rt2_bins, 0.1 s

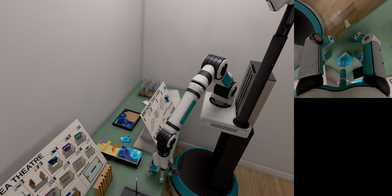R 295 547 25, 1 0 -100, 100 0 1, 71, tips 0 -43 147, 41 -14 147, 26 35 146, -26 36 147, -42 -13 147. Base. Camera 195 1098 841, 28 -79 -55, -93 -37 4

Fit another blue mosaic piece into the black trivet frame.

0 128 128 132 128 128 128 143 128 128 128 128 128 128 128 128 128 128 128 128 128 128 128 128 128 128
